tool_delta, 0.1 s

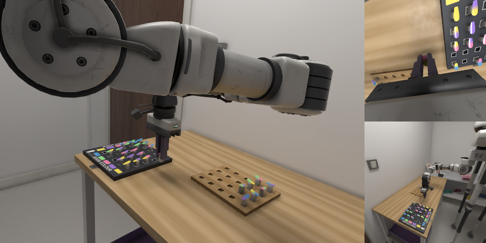R -39 298 664, 1 100 -1, -67 1 74, 12. Base. Camera 382, 2 27 96, 100 -9 0

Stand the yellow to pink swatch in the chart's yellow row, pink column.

R528560499499500499497 B500500500
